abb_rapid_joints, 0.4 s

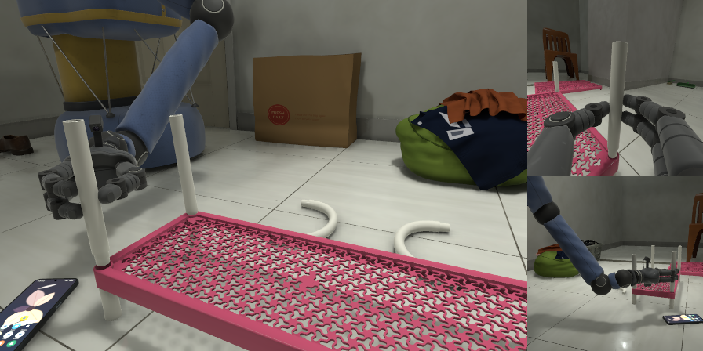R joints 55 -14 131 88 -67 -24 36, 699 -676 185, 74 -67 -1, -67 -74 -1, 16, tips 0 -19 176, 15 20 177, -15 20 177. Torso joints 198. Camera 1091 -924 340, -45 83 -31, 88 47 -3
MoveAbsJ [55.2,-14.4,130.6,87.9,-67.5,-24.5,35.8], vmax, fine, tool0;
g_MoveTo 15.7;
Set_thumb [0.0,-18.5,175.6];
Set_index [15.2,19.7,177.5];
Set_middle [-15.2,19.8,177.5];
Set_torso [198.5];

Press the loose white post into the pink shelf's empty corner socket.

MoveAbsJ [54.9,-14.2,130.4,87.1,-67.2,-24.3,35.5], vmax, fine, tool0;
g_MoveTo 0.8;
Set_thumb [0.0,5.2,164.7];
Set_index [15.2,0.7,170.4];
Set_middle [-15.2,0.7,170.2];
